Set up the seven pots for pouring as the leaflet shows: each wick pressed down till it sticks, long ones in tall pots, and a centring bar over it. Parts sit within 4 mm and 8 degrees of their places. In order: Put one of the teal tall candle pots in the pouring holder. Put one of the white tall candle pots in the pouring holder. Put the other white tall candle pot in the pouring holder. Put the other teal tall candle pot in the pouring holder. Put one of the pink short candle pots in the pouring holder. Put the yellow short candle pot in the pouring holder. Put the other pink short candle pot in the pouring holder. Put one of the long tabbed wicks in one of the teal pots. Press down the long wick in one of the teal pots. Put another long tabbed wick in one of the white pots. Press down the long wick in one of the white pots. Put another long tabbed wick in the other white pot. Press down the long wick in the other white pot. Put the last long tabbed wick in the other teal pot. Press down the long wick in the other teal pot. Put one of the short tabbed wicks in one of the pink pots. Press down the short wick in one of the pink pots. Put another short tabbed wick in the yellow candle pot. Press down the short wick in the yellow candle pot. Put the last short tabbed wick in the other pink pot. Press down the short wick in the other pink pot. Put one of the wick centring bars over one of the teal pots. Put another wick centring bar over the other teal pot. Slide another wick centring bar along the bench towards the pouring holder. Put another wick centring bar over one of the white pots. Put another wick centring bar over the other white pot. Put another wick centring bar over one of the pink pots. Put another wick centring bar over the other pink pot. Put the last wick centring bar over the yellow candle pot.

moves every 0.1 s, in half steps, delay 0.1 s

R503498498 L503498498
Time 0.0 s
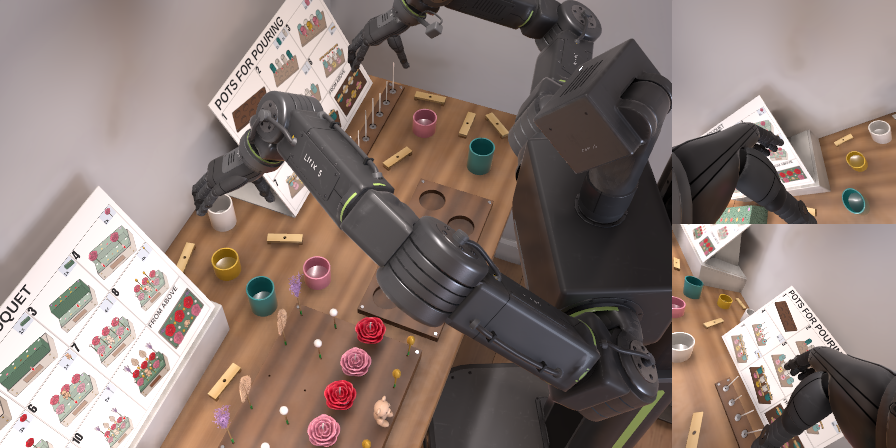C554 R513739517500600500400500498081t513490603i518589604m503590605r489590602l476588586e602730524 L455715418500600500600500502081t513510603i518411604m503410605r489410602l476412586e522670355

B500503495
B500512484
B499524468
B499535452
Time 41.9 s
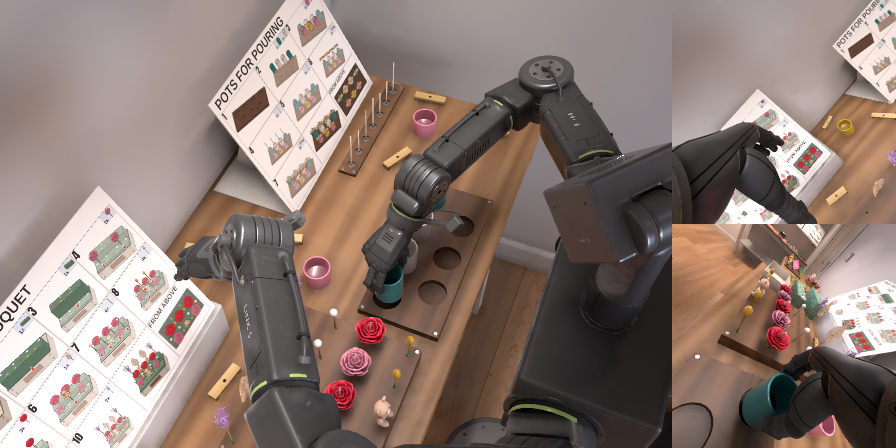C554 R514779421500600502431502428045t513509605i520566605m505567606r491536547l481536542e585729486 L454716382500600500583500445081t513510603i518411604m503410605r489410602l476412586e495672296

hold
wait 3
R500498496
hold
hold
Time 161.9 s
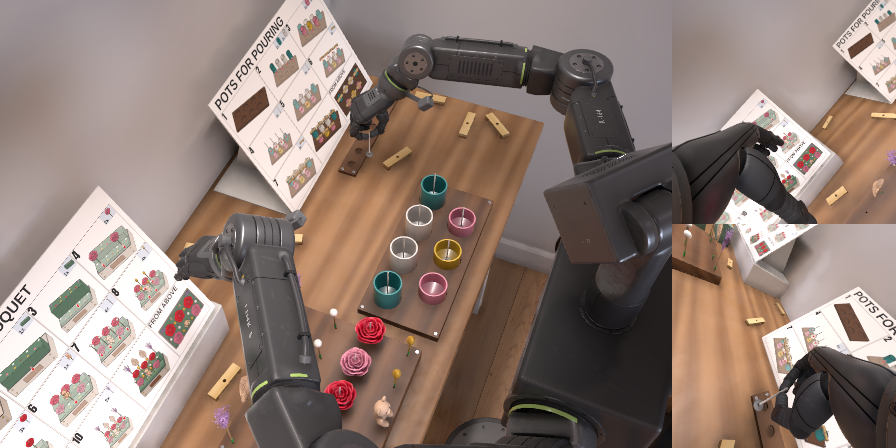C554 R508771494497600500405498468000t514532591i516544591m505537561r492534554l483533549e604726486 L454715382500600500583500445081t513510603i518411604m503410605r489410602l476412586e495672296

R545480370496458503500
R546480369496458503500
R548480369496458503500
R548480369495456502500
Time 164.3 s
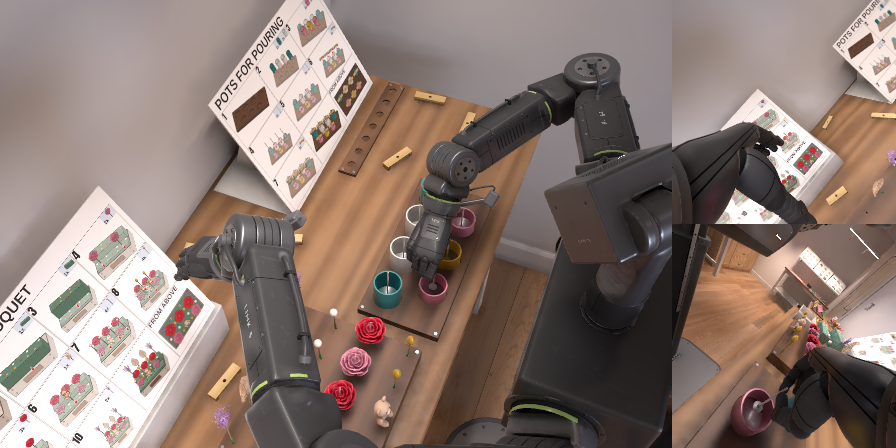C554 R533779423499600492459492409000t514532591i516544592m505536561r492534554l483533549e604729486 L454716382500600500583500445081t513510603i518411604m503410605r489410602l476412586e495672296

R500530500504500497500
R501516498
hold
hold
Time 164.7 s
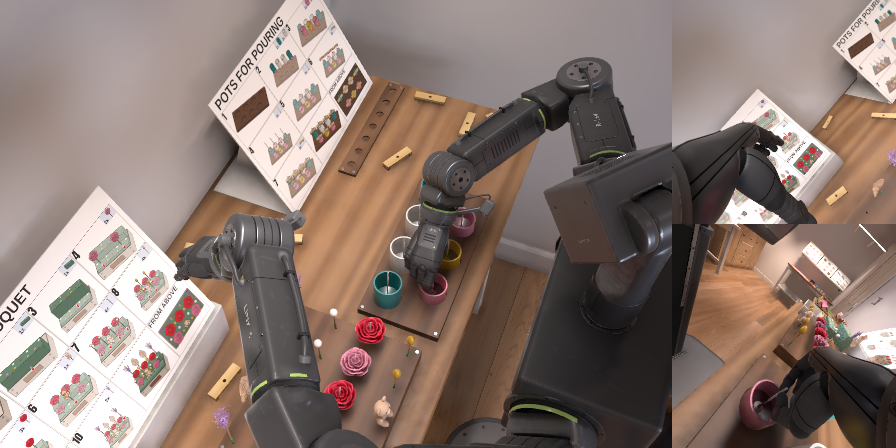C554 R533784423501600494459494409000t514532591i516544592m505536561r492534554l483533549e603731486 L454716382500600500583500445081t513510603i518411604m503410605r489410602l476412586e495672296

hold
R501500498
hold
Rt500499500i500501500
Rt500498500i500502500
R503492499499500502500t500497500i500503500
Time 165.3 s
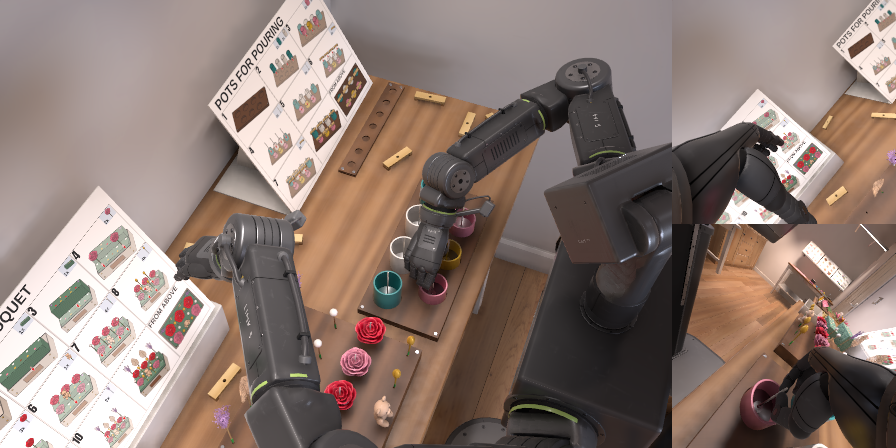C554 R533784423501600494459495409000t514531591i516544592m505536561r492534554l483533549e602731486 L454716382500600500583500445081t513510603i518411604m503410605r489410602l476412586e495672296

R503482499496500503500t500497500i499504500
R506468505494500508500t500495500i499507500m500500501r500500501l500500501
R511462510491500509500t500497500
R515468514493500510500
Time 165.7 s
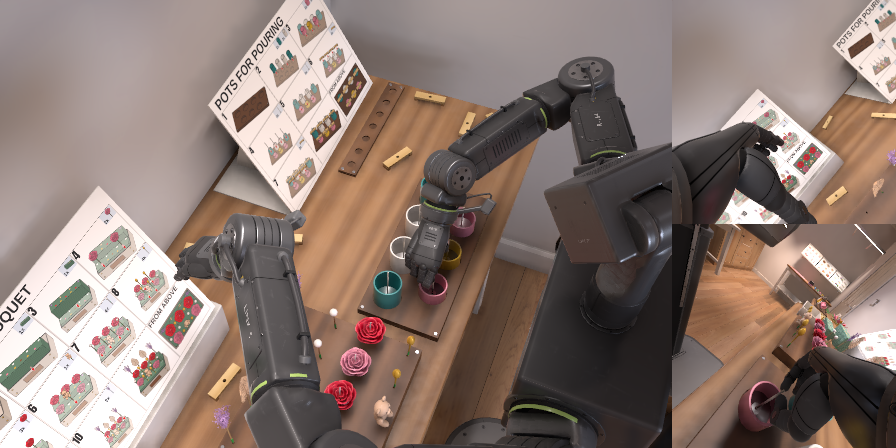C554 R533781423498600491459491409003t514527591i515550592m505537561r492534554l483533549e606729485 L454716382500600500583500445081t513510603i518411604m503410605r489410602l476412586e495672296

R517480515494500508500m500500501
hold
R506496505
hold
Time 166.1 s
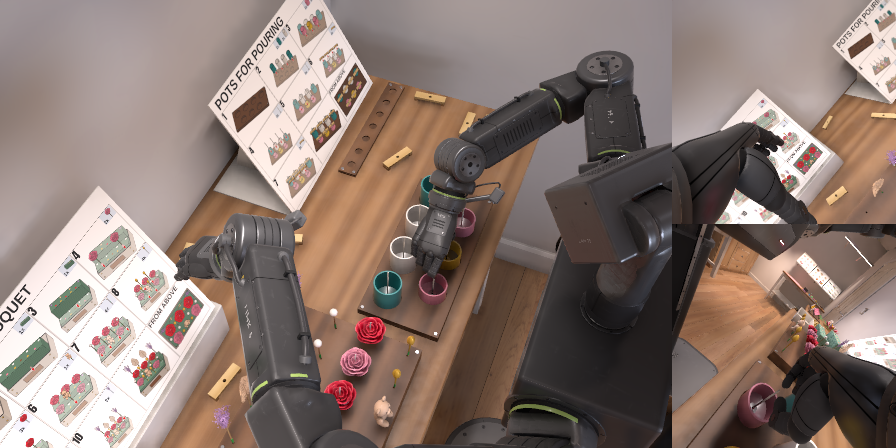C554 R535778426494599488460487409006t514526591i515552592m505536562r492534555l482533550e611726485 L454715382500600500583500445081t513510603i518411604m503410605r489410602l476412586e495672296

hold
R501500498
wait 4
R501500498
hold
hold
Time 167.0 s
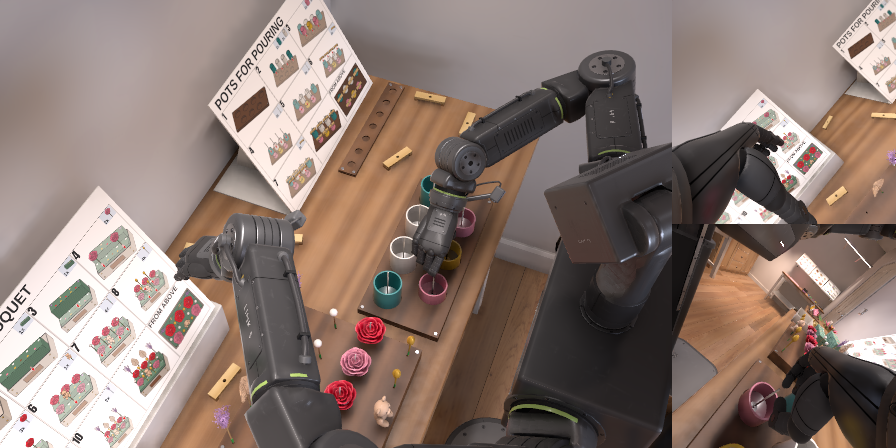C554 R535778426494599488460486409006t514526591i515552592m505536562r492534555l482533550e611726485 L454715382500600500583500445081t513510603i518411604m503410605r489410602l476412586e495672296

R501506498
R501514498498502499500
R501516498
R501514498
R499512497
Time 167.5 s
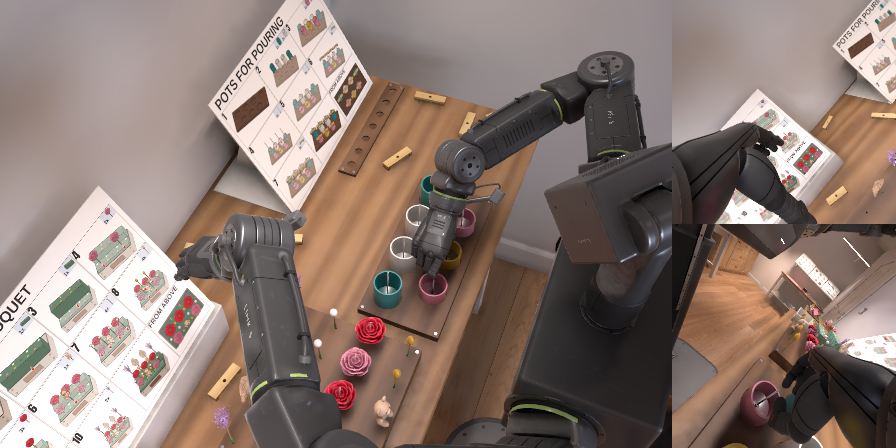C554 R535780426494599487459486410006t514526591i515552592m505536562r492534555l482533550e611727485 L454716382500600500583500445081t513510603i518411604m503410605r489410602l476412586e495672296

R500512496
R498516495
R498520495
R498524495
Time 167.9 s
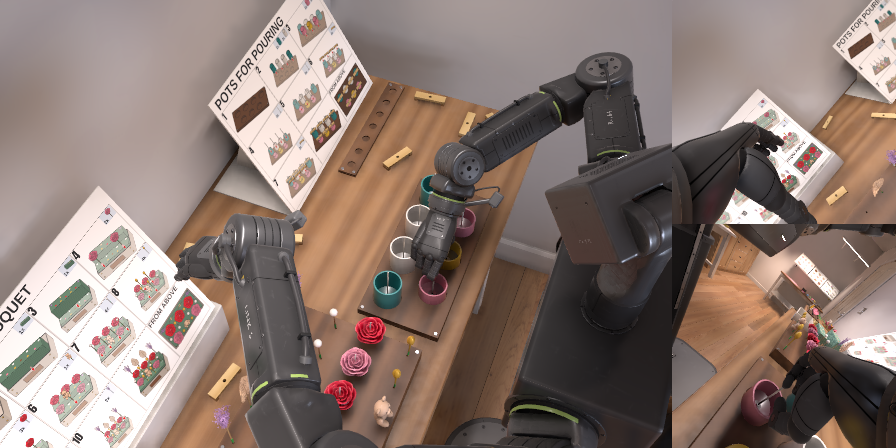C554 R535781425494599487459485410004t514526591i516550588m505536562r492534555l482533550e610728485 L454715382500600500583500445081t513510603i518411604m503410605r489410602l476412586e494672296

R500526496i499504505
R501524498i498505507
Ri498507509
R502520501i497508511
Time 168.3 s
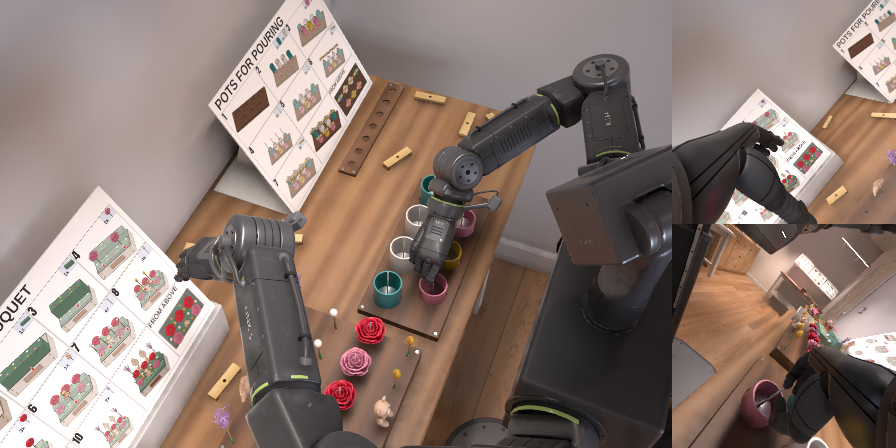C554 R534782424494599487459485410003t514526591i516548585m505536562r492534555l482533550e609728485 L454715382500600500583500445081t513510603i518411604m503410605r489410602l476412586e494672296

Ri497510512
Ri497511513
Ri496513513
R504514502
R506504505
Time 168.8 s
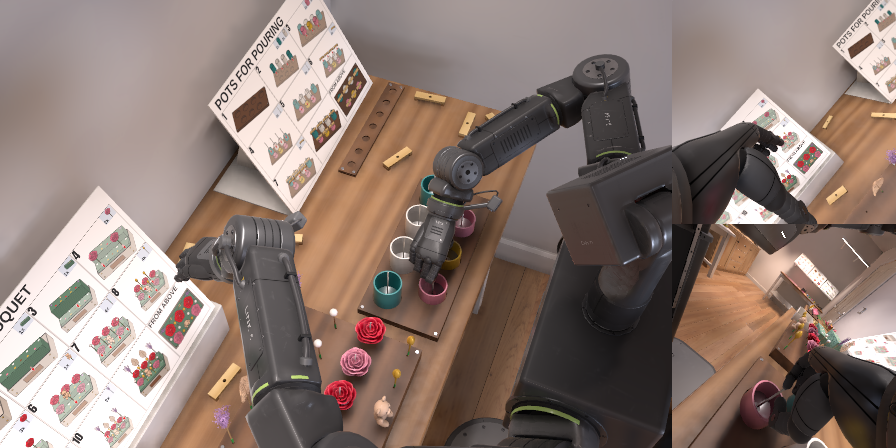C554 R534782424494599487459485410004t514526591i516549587m505536562r492534555l482533550e609728485 L454715382500600500583500445081t513510603i518411604m503410605r489410602l476412586e494672296

R507488508i497513512
R507470508i497512510
R504466504i497511507
R503474499
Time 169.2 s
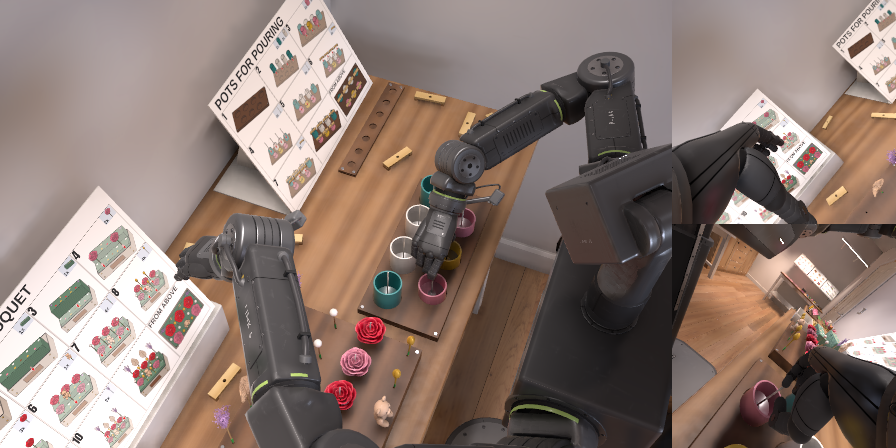C554 R535778426494599487459486410010t514526591i513560598m505536562r492534555l482533550e611727485 L454716383500600500583500445081t513510603i518411604m503410605r489410602l476412586e494672296

Ri501496497
Ri502492494
Ri502492494
hold
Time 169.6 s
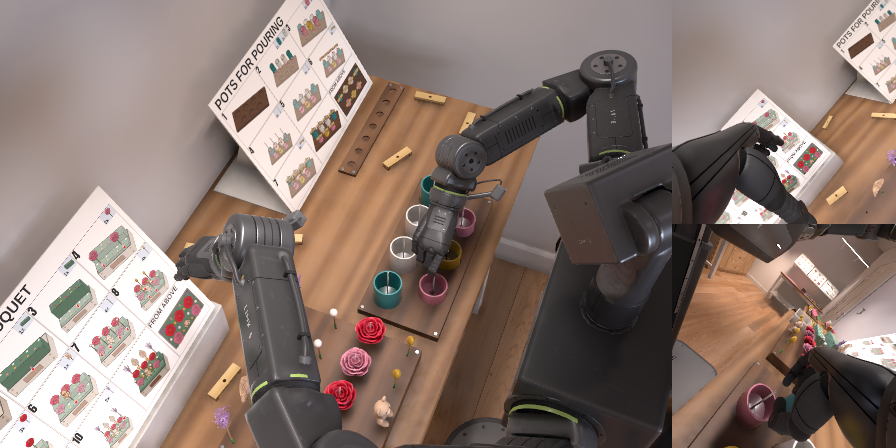C554 R536776426494599487459486410007t514526591i514555593m505536562r492534555l482533550e611726485 L454715382500600500583500445081t513510603i518411604m503410605r489410602l476412586e495672296

R501498498i500498499
R501488498
R501480498
R501472498
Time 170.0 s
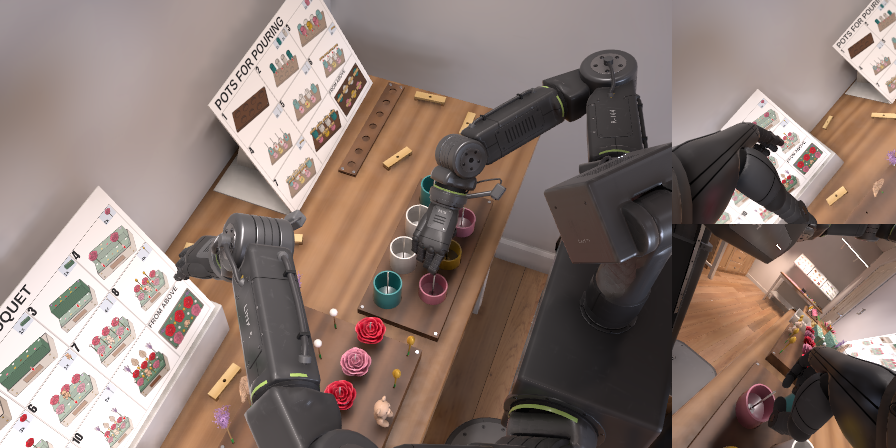C554 R535775426494599487459486410006t514526591i515553592m505536562r492534555l482533550e611726485 L454715382500600500583500445081t513510603i518411604m503410605r489410602l476412586e495672296

R501472498
R501480498
hold
hold
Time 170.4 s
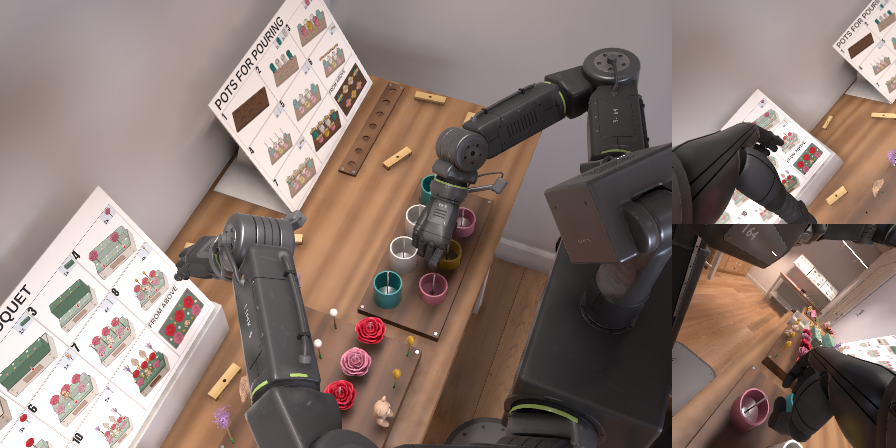C554 R535771426494599487459486410006t514526591i515553592m505536562r492534555l482533550e612725485 L454715382500600500583500445081t513510603i518411604m503410605r489410602l476412586e495672296

R503498499
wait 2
R501500498t501499501i500501502
Rt501494506i499508508m499501509
Rt500481513i501521513m499511528
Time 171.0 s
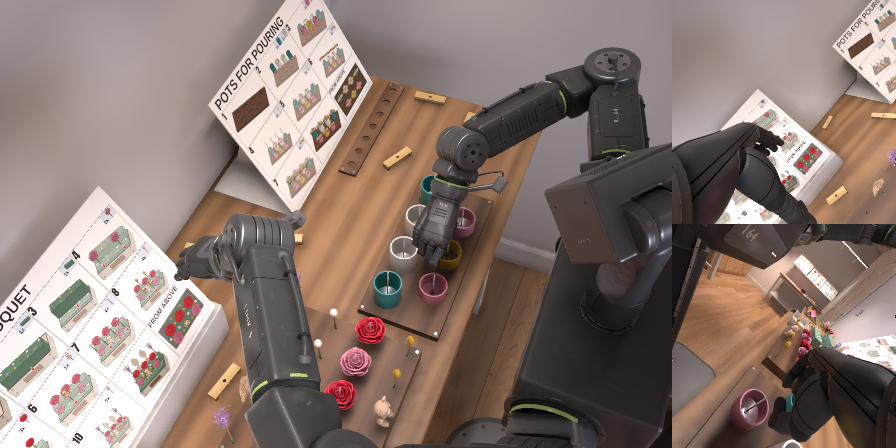C554 R535771426494599487459486410007t514526591i514554593m505536563r492534555l482533550e612725485 L454715382500600500583500445081t513510603i518411604m503410605r489410602l476412586e495672296

Rt500472512i504530510m499536540
Rt499473507i504525504m500549533
Rt499480501i504513500m501542516
Rt498490499i503507499
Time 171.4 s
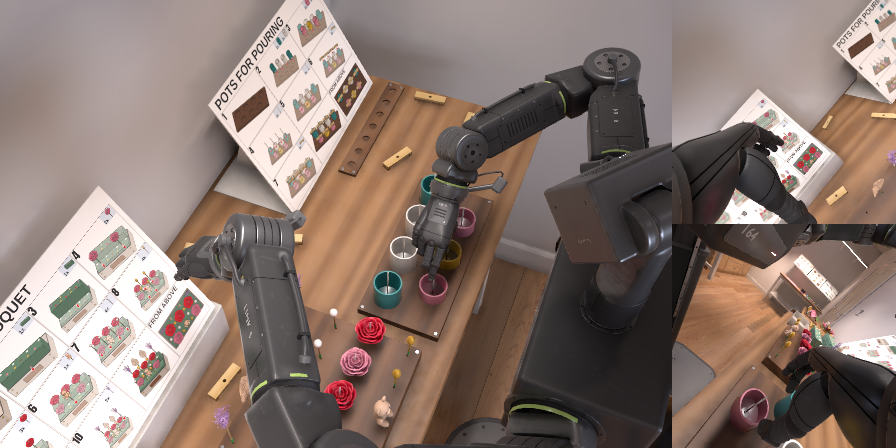C554 R535771426494599487459486410069t514498604i517585605m504574605r492534555l482533550e612725485 L454715382500600500583500445081t513510603i518411604m503410605r489410602l476412586e495672296

Rt499494499m501510500
hold
hold
hold
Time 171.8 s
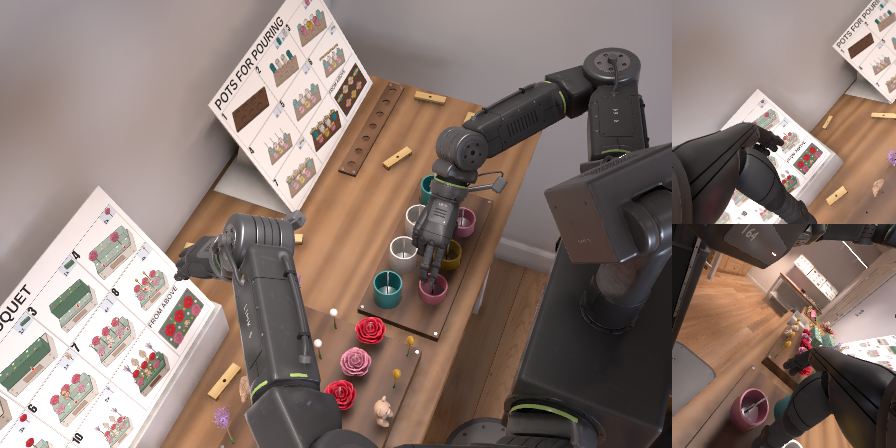C554 R535771426494599487459486410081t513489603i520589604m505590606r492534555l482533550e612725485 L454715382500600500583500445081t513510603i518411604m503410605r489410602l476412586e495672296

R503486504t500504501i500496501m500496500
R505474512501506498500t500509501i500491501m500491499
R512472538503516499500t500512501i500487501m500489500
R519478565503530499500t500514500i500488500m500488500
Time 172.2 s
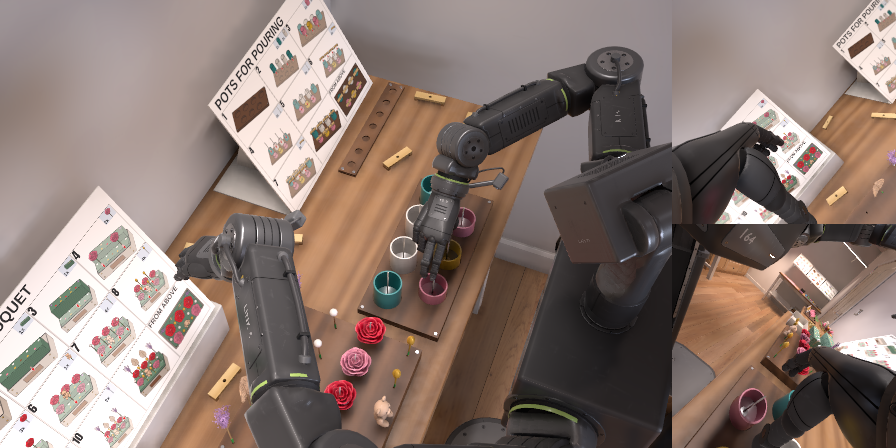C554 R536768428495599488456487411071t513497604i520580606m505582605r492534555l482533550e614723484 L454716382500600500583500445081t513510603i518411604m503410605r489410602l476412586e495672296

R524488590503538499500t499512500i500489500m500488500
R528496601504544497500t499513500i500489500m500488500e585464469
R529500606504546497500t500507500i500488500m500488500e579470463
R529502608504548497500t500506500i500495500m500495500e570478463
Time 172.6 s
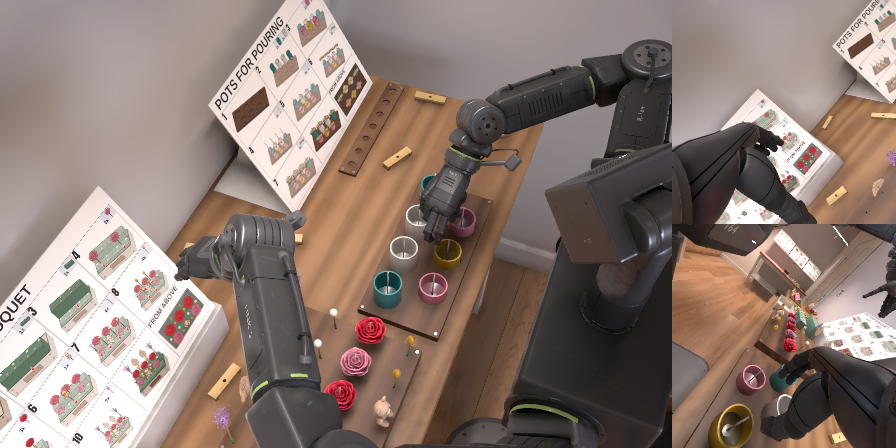C554 R540767444493599491436488424043t512511604i520566606m505568605r492534555l482533550e628717479 L454715382500600500583500445081t513510603i518411604m503410605r489410602l476412586e495672296

R530502609504548496500t500504500i500495500m500495500
R530502609504548496500m500497500
R530502609504546496500t500504500
R529502606504546496500t501507499i500495499m500496499
